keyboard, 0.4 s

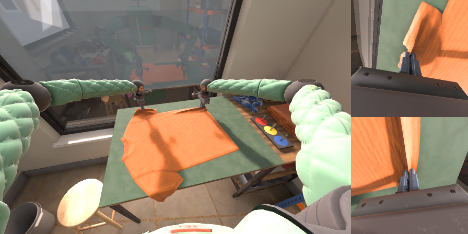R 220 656 807, -2 100 5, -33 -6 94, 4. L -263 635 757, -2 100 5, 33 6 -94, 3. Base. Head -12 43. Camera 678, 0 69 72, 100 0 0

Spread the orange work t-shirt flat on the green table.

R> d3 r12 s7 i4 j2 x2 L> d6 r37 s20 i4 j2 x2
